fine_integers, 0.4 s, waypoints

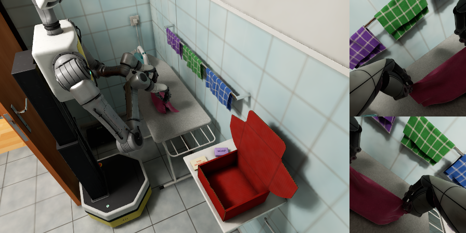R 484 -75 128, 10 -1 -99, 99 -1 10, 0, tips 18 48 132, 25 60 135, 6 58 134, -11 56 131. L 486 138 126, 11 0 -99, -99 0 -11, 0, tips 18 -48 132, 25 -61 135, 6 -60 134, -11 -57 131. Base. Camera 183 -1079 999, 24 67 -70, 92 -39 -6
48417,-7491,12828,21743,21587,1054,0,1833,4807,13193,2545,6035,13500,625,5834,13417,-1126,5604,13142,48595,13778,12565,-21599,21683,-1191,0,1835,-4828,13208,2501,-6130,13525,573,-6008,13427,-1104,-5667,13130,0,0,0

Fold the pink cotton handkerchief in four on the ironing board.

48529,-7460,15563,21609,21473,1251,0,1929,6129,12589,2302,5044,13126,619,5530,13280,-1127,5597,13144,48702,13847,15671,-21517,21608,-1318,0,1947,-6194,12594,2299,-5041,13097,574,-5751,13281,-1105,-5660,13131,2,19,0
